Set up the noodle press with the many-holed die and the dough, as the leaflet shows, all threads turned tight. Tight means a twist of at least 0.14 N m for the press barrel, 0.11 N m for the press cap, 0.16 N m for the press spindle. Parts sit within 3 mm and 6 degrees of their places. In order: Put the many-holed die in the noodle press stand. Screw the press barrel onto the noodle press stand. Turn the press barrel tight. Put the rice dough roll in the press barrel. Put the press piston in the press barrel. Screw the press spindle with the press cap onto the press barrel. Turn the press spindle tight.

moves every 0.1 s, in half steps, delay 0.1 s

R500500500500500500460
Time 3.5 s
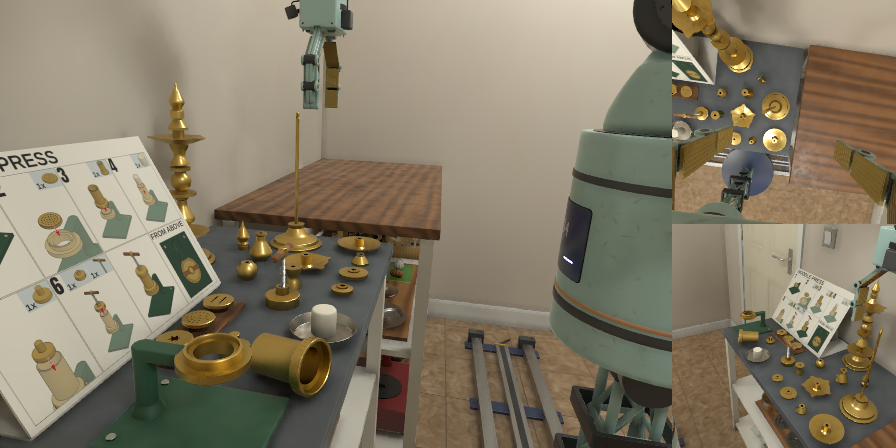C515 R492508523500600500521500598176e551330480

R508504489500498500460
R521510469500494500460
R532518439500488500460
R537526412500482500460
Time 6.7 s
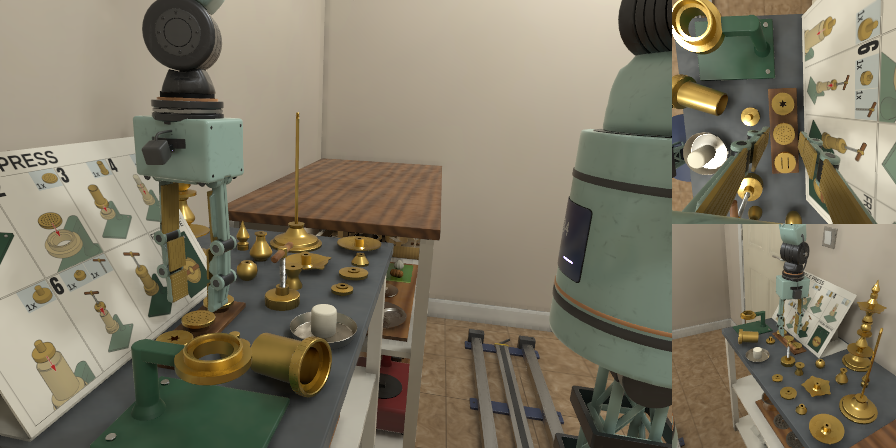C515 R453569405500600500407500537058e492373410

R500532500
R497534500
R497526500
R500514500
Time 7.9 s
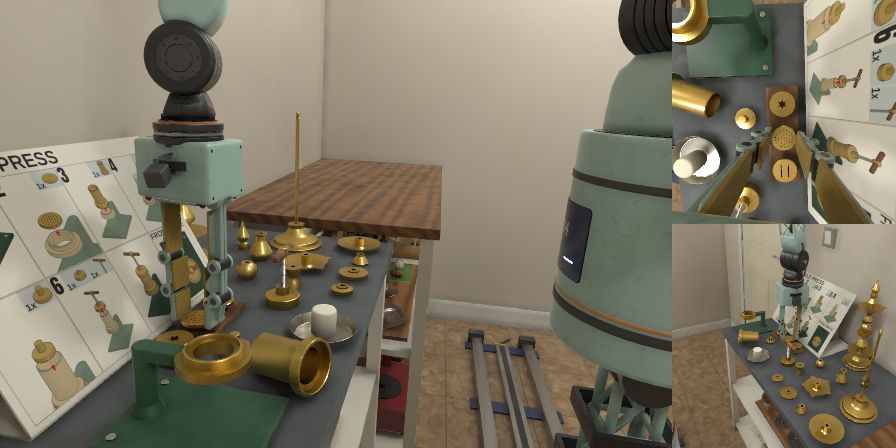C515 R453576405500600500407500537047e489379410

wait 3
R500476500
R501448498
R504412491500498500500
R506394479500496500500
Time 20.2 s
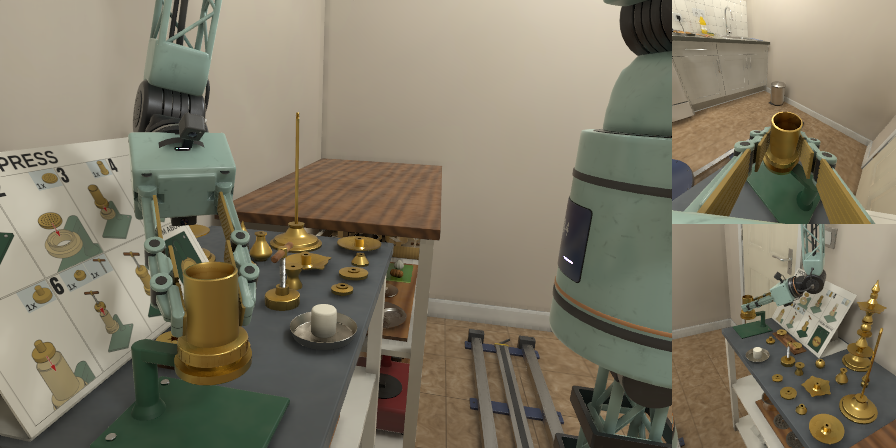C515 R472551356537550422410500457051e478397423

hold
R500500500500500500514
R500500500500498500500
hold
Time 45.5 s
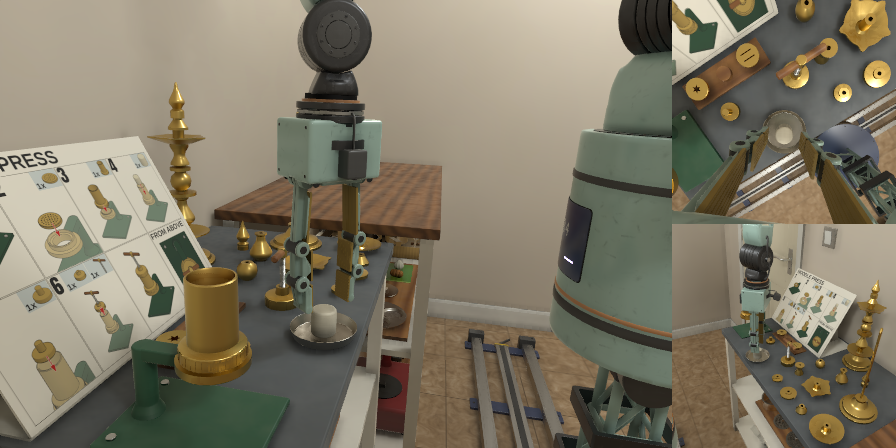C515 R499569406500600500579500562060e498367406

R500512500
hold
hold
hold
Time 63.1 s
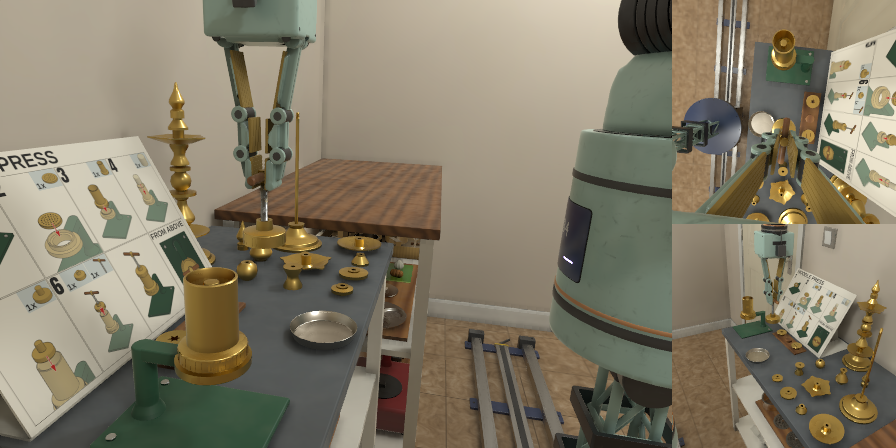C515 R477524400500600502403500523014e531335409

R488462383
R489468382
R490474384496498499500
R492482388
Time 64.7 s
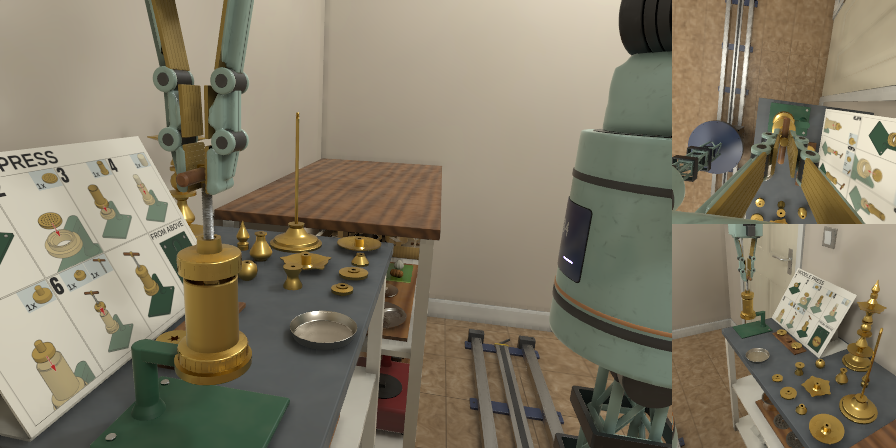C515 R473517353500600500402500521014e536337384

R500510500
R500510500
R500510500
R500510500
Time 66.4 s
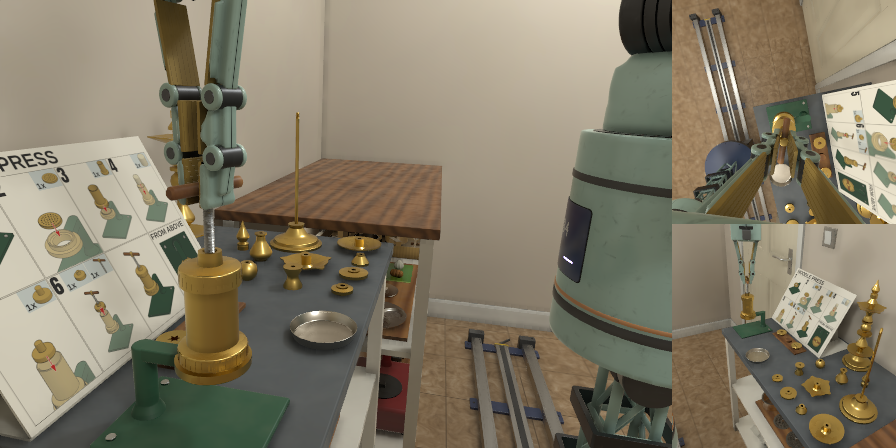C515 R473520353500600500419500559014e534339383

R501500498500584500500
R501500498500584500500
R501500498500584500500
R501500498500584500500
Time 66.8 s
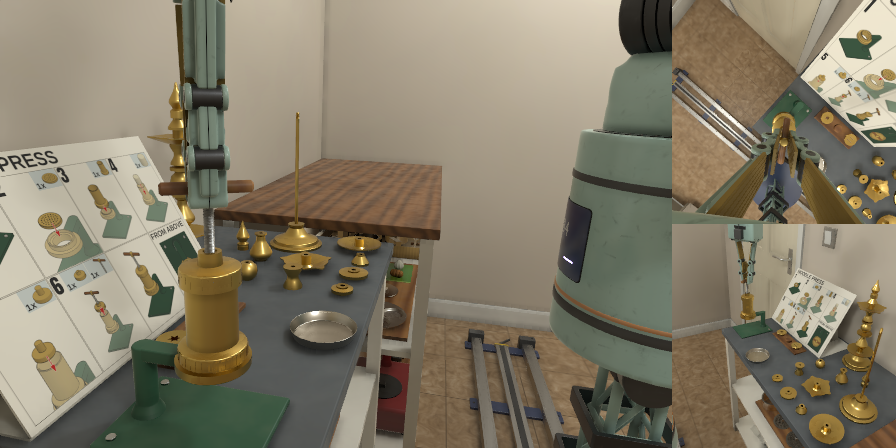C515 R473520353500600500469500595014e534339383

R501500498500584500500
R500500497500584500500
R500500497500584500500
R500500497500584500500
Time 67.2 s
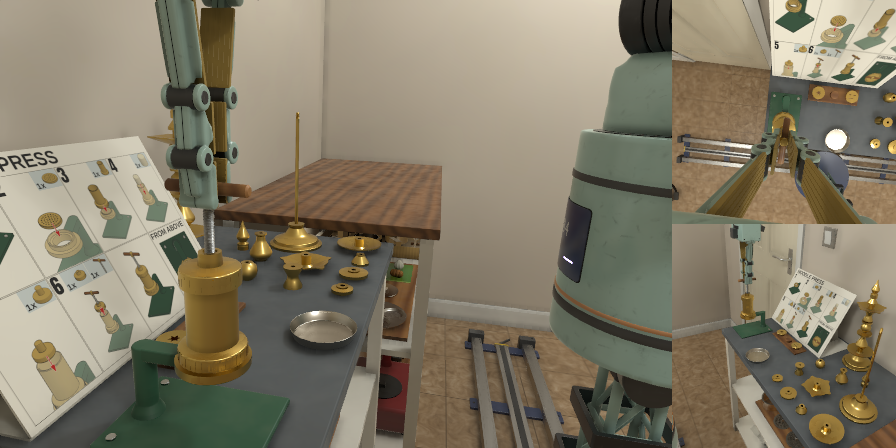C515 R473520353500600500530499595014e533339383

R501500496499584502500
R501500496499584502500
R501500496500584500500
R500500497498584499500
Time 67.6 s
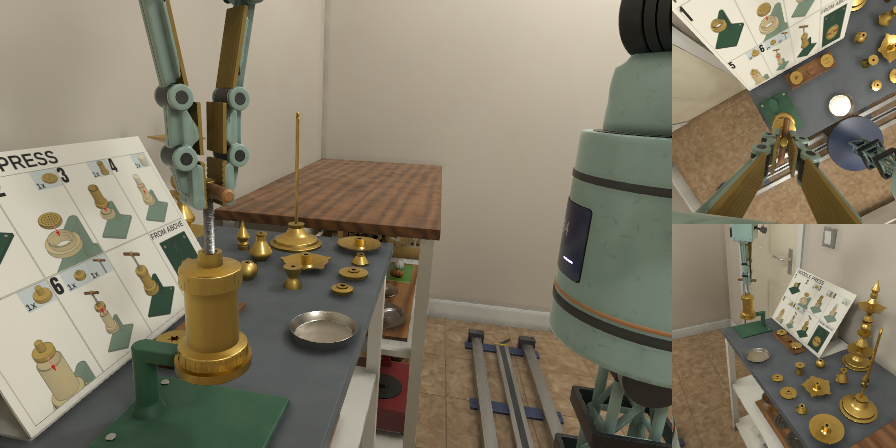C515 R473520354500600501584500554014e534339383

R501500496497584500500
R499500494499584502500
R499500494500584500500
R499500494500584500500
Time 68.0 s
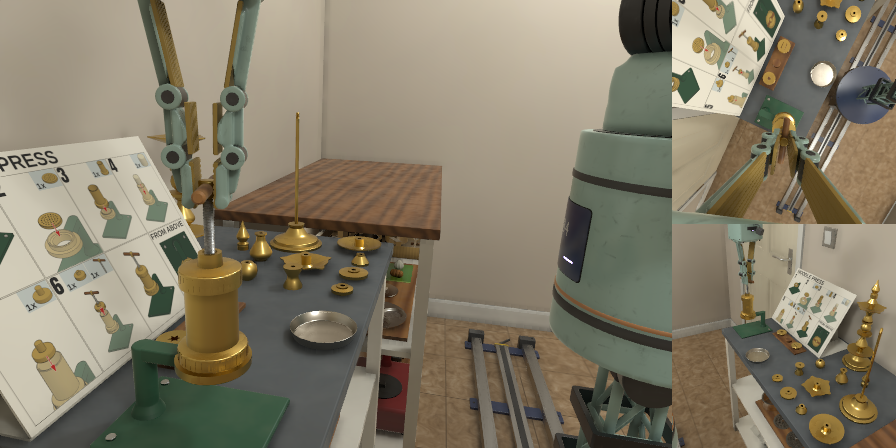C515 R473520354500600501600500503014e534339383

R498500496499584502500
R498500496499584502500
R498500496499584502500
R498500496499578502500
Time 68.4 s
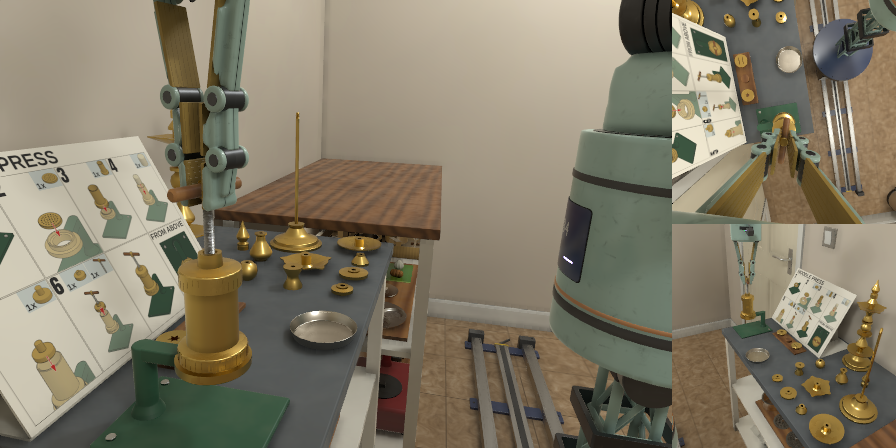C515 R473520354500600501583500444014e533339383

R498500496499550502500
hold
hold
hold
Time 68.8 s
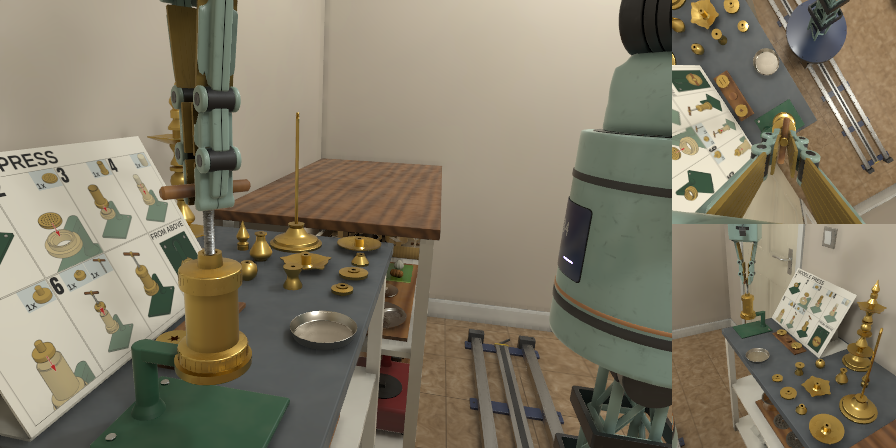C515 R473520354500600501562500422014e533339383

R497502498499496502540
R497502498499490502540
R497502498499476502540
R498502499500462500540
R502500501500442500540
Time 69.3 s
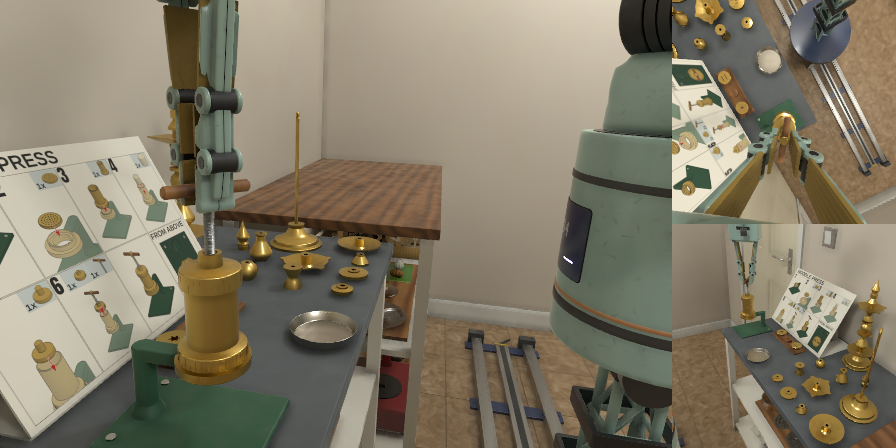C515 R473521353500600500568500427029e533339383

R500500500500424500540
R500500500500416500537
R500500500500416500500
R500500500500416500500
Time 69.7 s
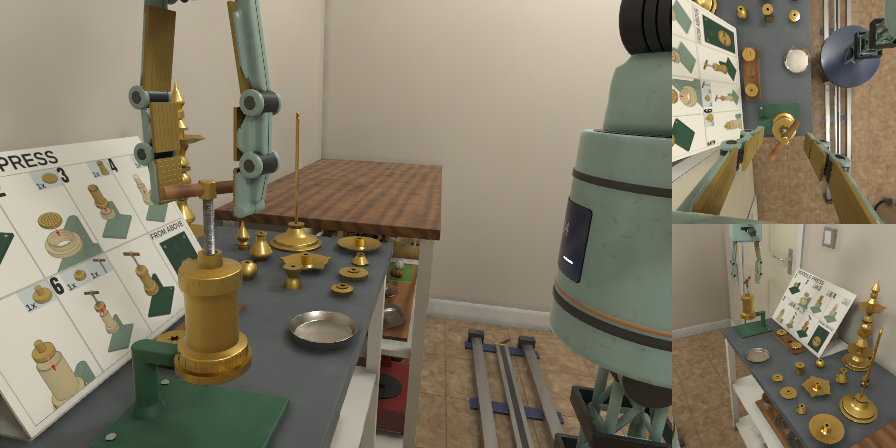C515 R473521353500600500595500469086e533339383

R500500500500416500500
R500500500500416500500
R500500500500416500500
R500500500501416498500
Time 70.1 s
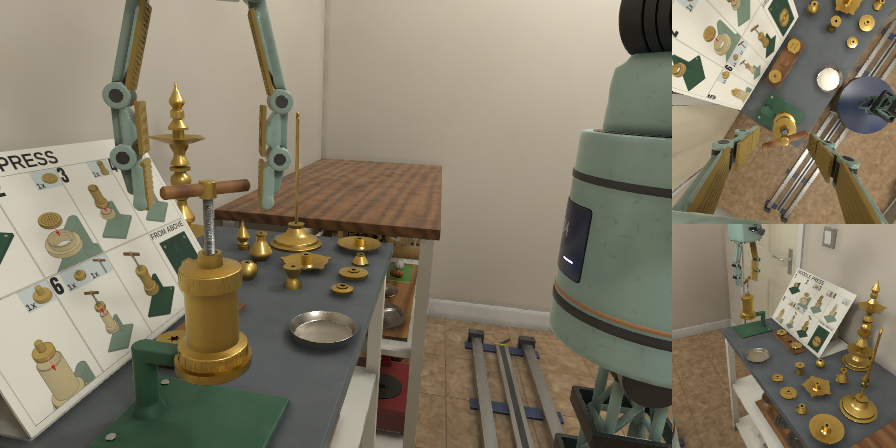C515 R473521353500600500595500530094e533339383

R500500500501416498500
R500500500500416500500
R502500501500416500500
R500500500500416500500
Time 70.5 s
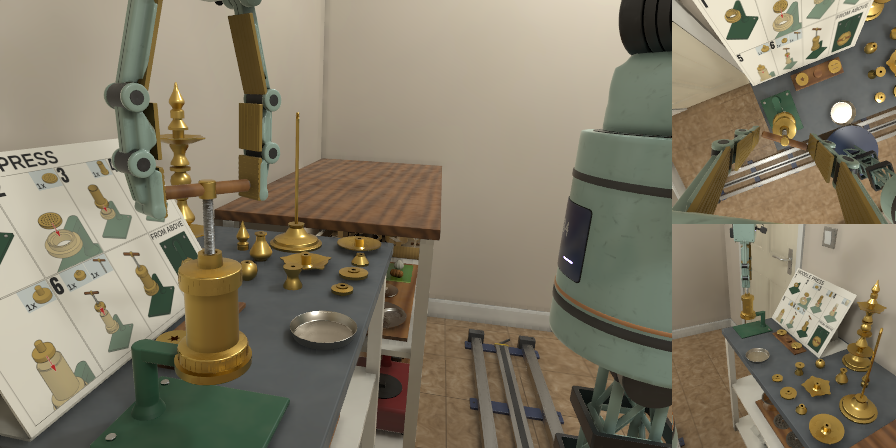C515 R473521353500600500560500580094e533339383

R500500500500416500500
R500500500500416500500
R500500500500416500500
R500500500500416500500
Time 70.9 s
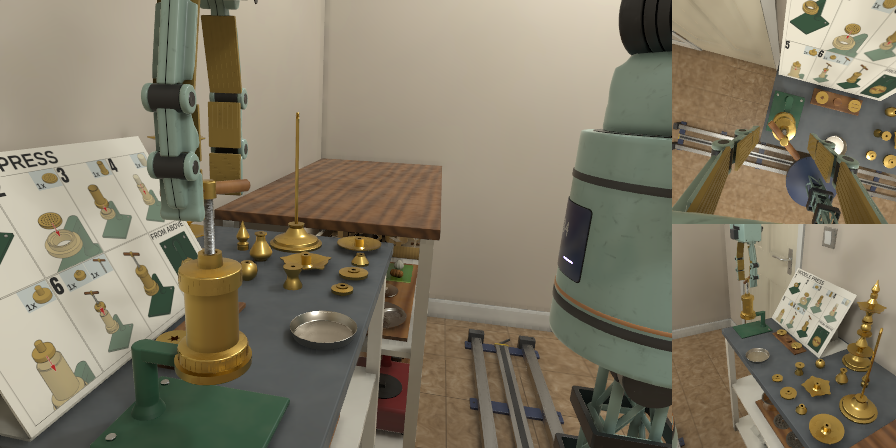C515 R473521353500600500502500600094e533339383

R500500500500416500500
R500500500500416500500
R500500500500416500500
R500500500500416500500
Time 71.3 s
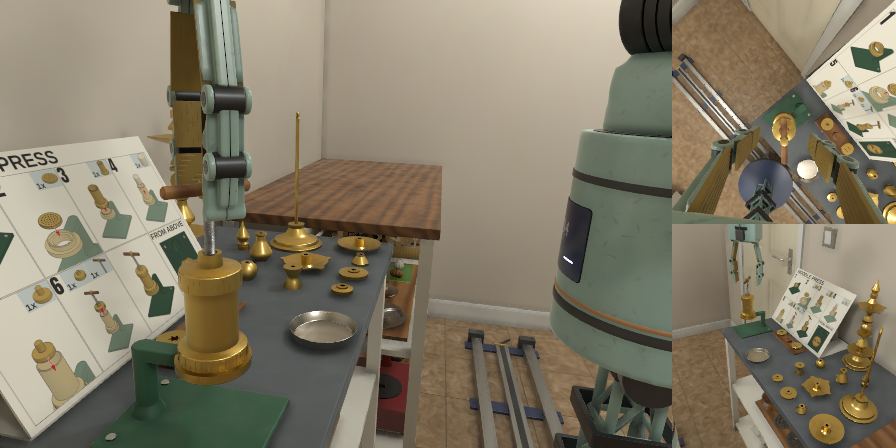C515 R473521353500600500443500582094e533339383

R500500500500416500500
R500500500500416500500
R500500500500416500500
R500500500500416500500
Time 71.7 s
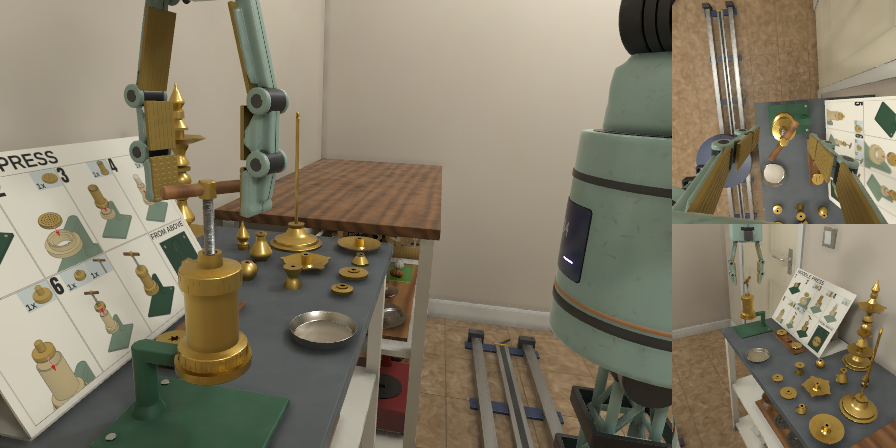C515 R473521353500600500406500533094e533339383

R500500500500416500500
R500500500500416500500
R500500500500416500500
R500500500500418500500
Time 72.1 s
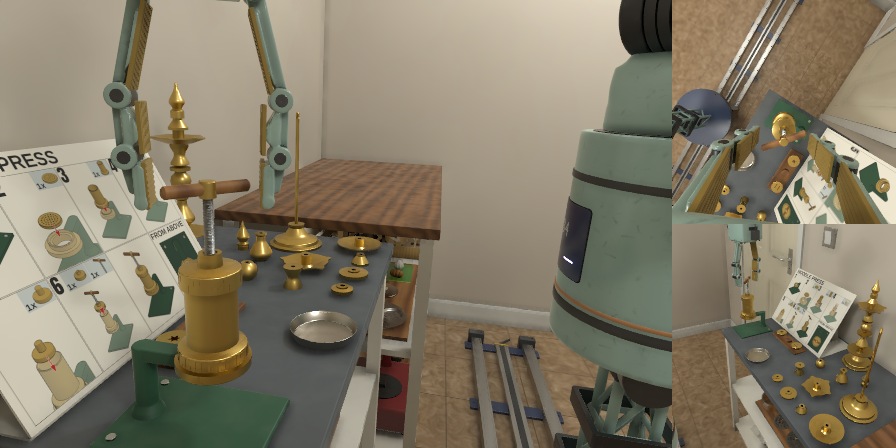C515 R473521353500600500404500472094e533339383

R500500500500418500500
R500500500500416500500
R500500500500416500500
R500500500500416500500
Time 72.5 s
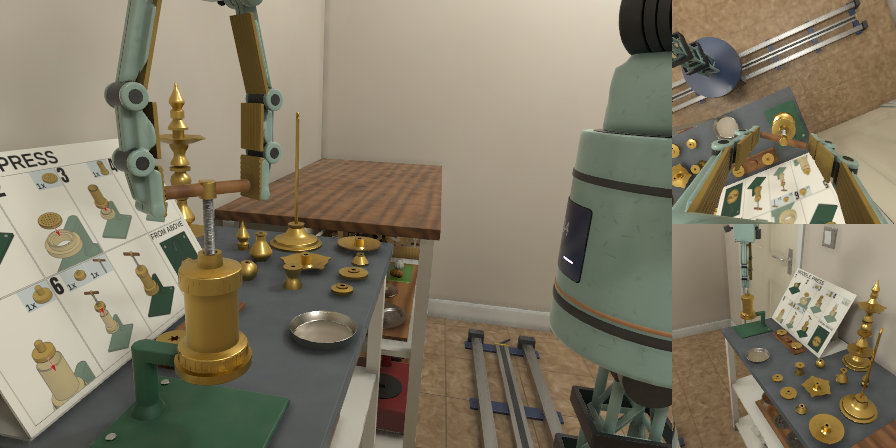C515 R473521353500600500438500421094e533339383

R500500500500416500500
R500500500500416500500
R500500500500416500500
R500500500500438500500
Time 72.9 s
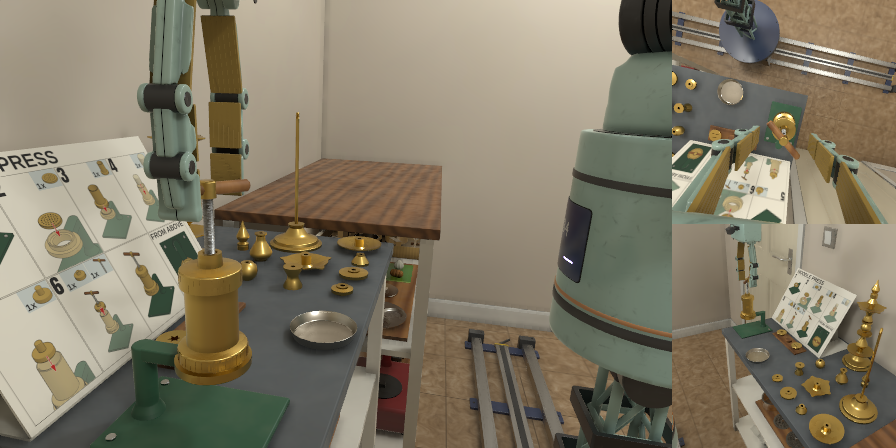C515 R473521353500600500495500400094e533339383

R500500500500472500500
R500500500
hold
R500500500500500500460
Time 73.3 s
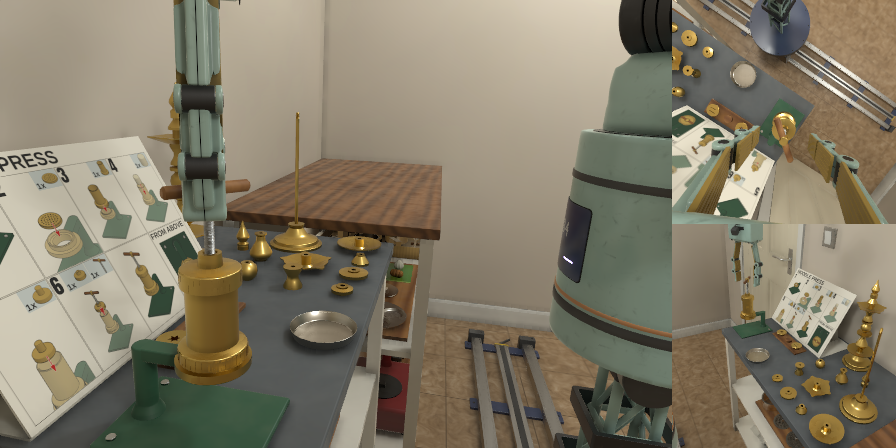C515 R473520353500600500524500403094e533339383

R500500500500500500460
R500500500500500500460
hold
hold
hold
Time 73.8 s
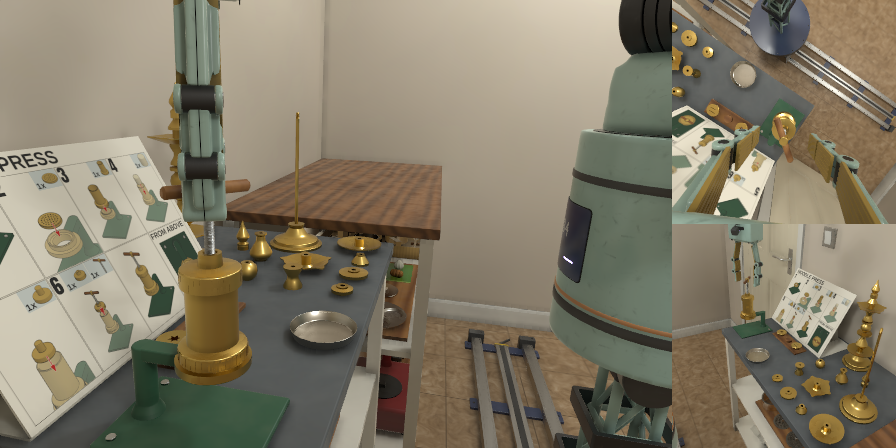C515 R473521353500600500524500403091e533339383

R500500500500500500460
R500500500500500500460
R500500500500500500460
R500500500500500500460
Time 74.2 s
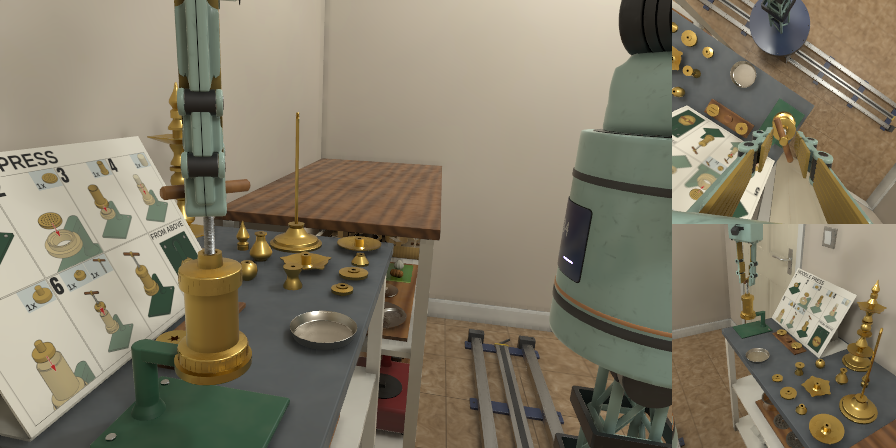C515 R473521353500600500524500403035e533339383

R500500500500500500472
hold
hold
R500500500500522500500
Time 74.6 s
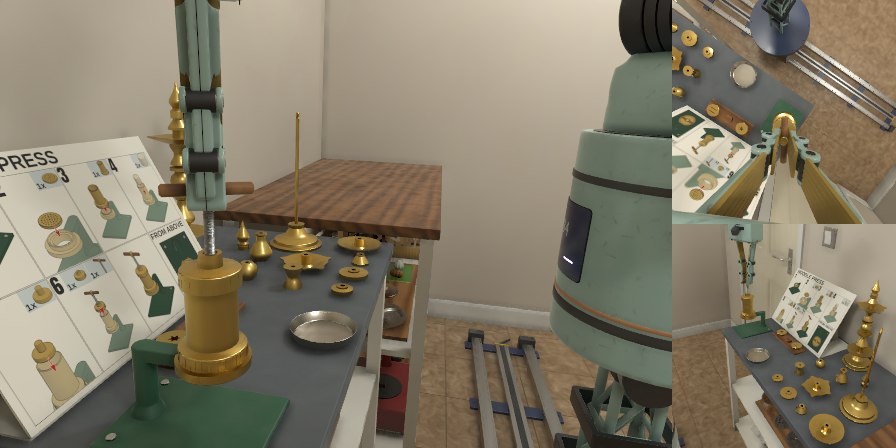C515 R473521353500600500524500403014e533339383

R500500500500556500500
R500500500500578500500
R501500498500584500500
R501500498500584500500
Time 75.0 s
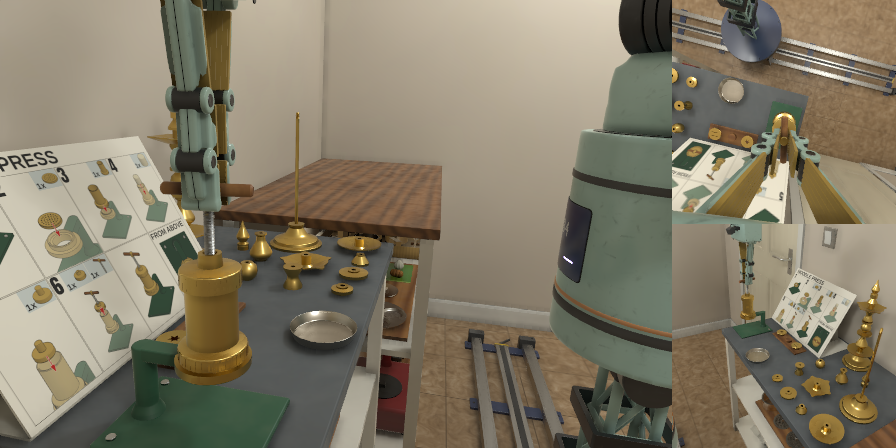C515 R473521353500600500482500402014e533339383

R501500498500584500500
R500500500500584500500
R500500500500584500500
R500500497500586500500
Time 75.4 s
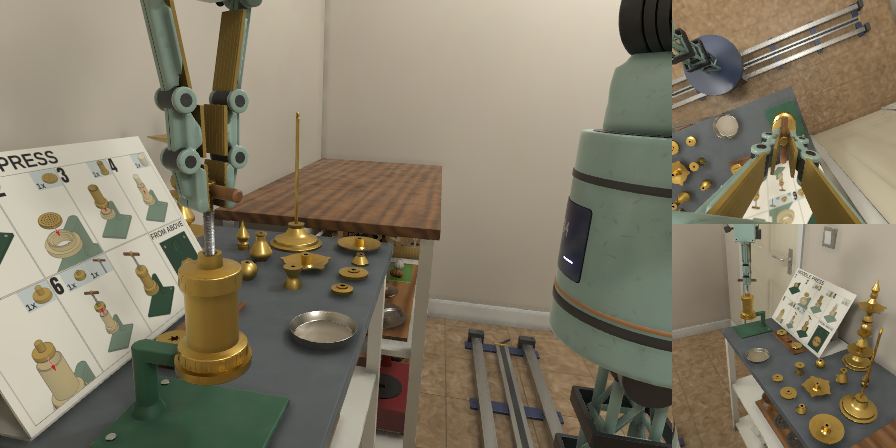C515 R473521354500600500428500430014e533339383

R500500497500586500500
R500500497500584500500
R500500497500584500500
R500500497500584500500
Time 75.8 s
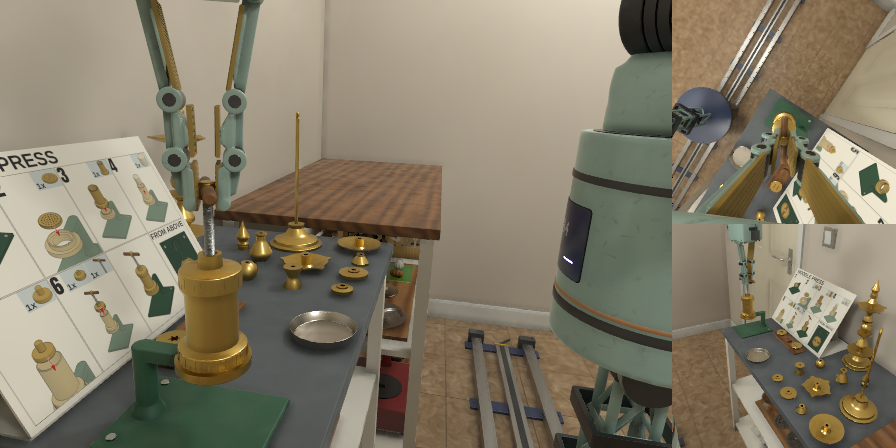C515 R473521354500600500401500486014e533339383

R498500499500584500500
R498500499500584500500
R500500497500584500500
R500500497500584500500
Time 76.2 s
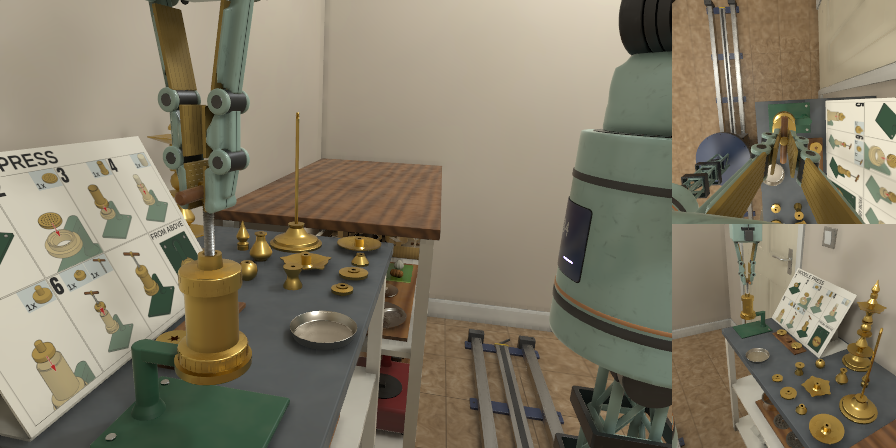C515 R473521354500600500415500552014e533339383

R498500499500586500500
R498500499500586500500
R498500499500584500500
R498500499500584500500
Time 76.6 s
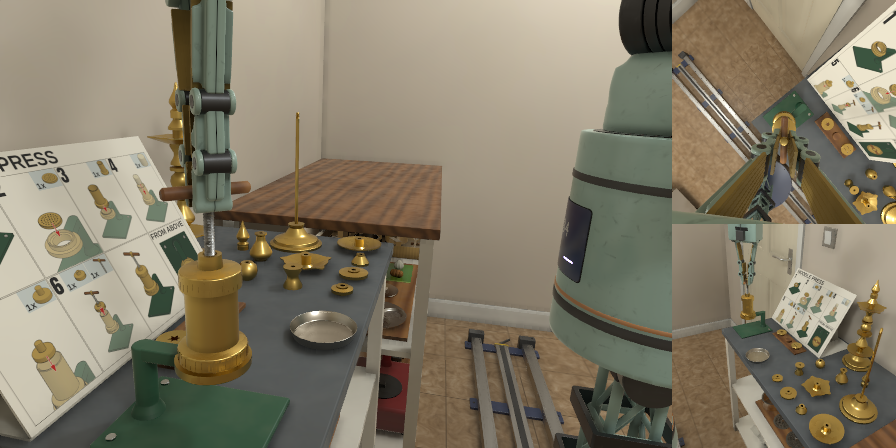C515 R473521353500600500455500589014e533339383

R498500499500584500500
R498500499502584501500
R498500499502584501500
R498500499500586500500
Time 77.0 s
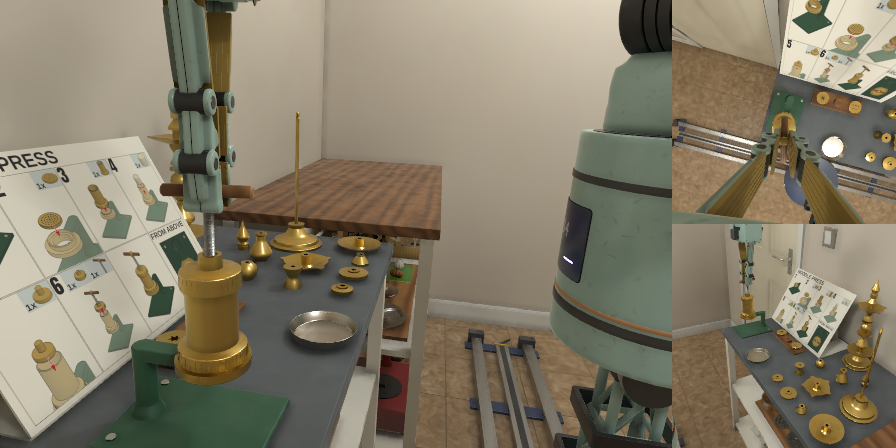C515 R473521353500600500515500599014e533339383

R498500499500586500500
R498500499500584500500
R498500499500584500500
R498500499499584502500
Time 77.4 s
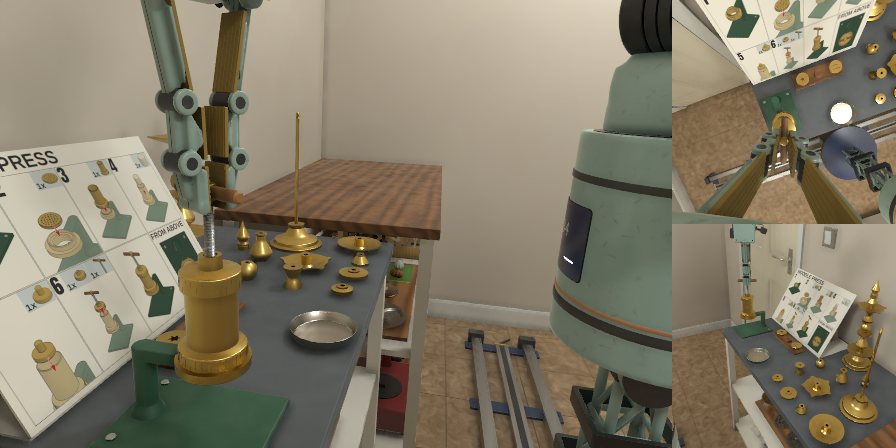C515 R473521353500600500575500566014e533340383

R498500499500584500500
R498500499500584500500
R499500502500584500500
R500500500499586502500
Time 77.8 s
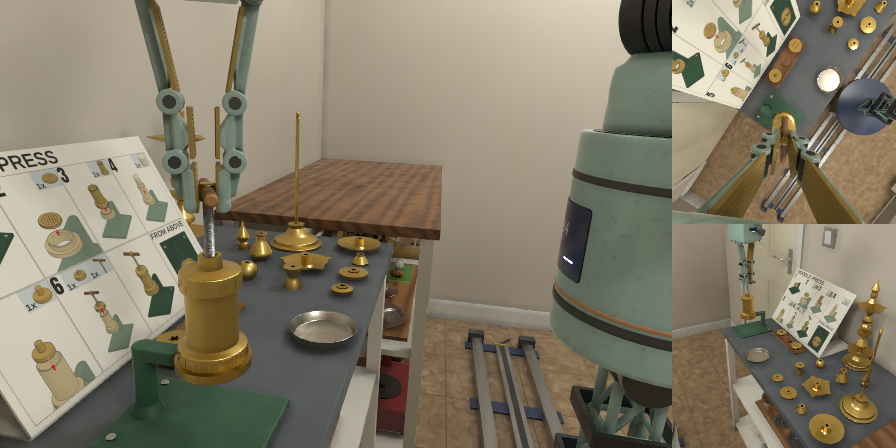C515 R473521353500600500598500517014e533340383

R500500500500584500500
R500500500500584500500
R500500500500584500500
R500500500500586500500
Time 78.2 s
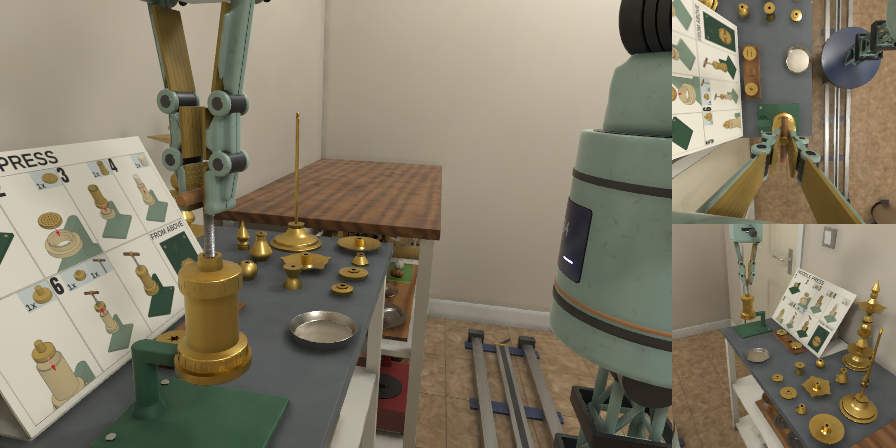C515 R473521353500600500590500457014e533339383

R500500500500576500500
R500500500500546500500
R500500500500516500500
hold
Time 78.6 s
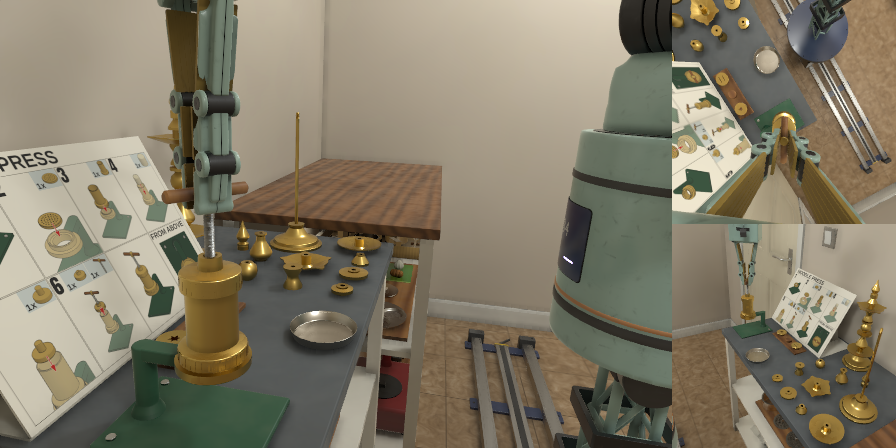C515 R473521353500600500563500422014e533340383

hold
R500500500500496500540
R500500500500492500540
R500500500500478500540
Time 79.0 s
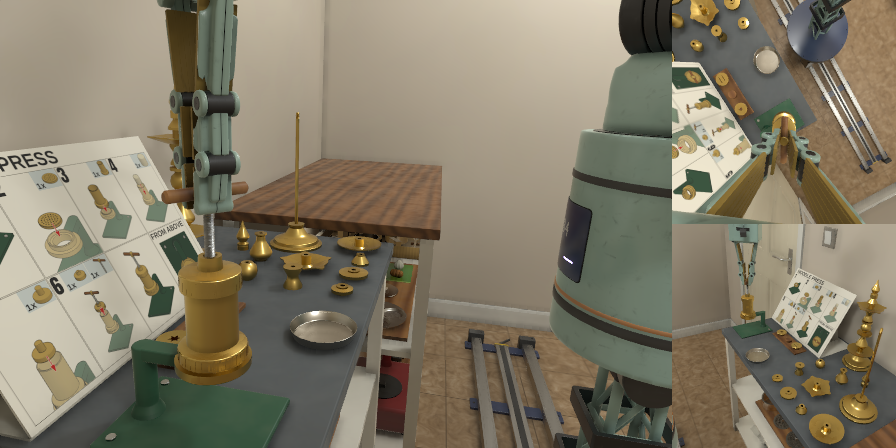C515 R473521353500600500564500423014e533340383

R500500500500462500540
R500500500500442500540
R500500500500426500540
R500500500500416500540
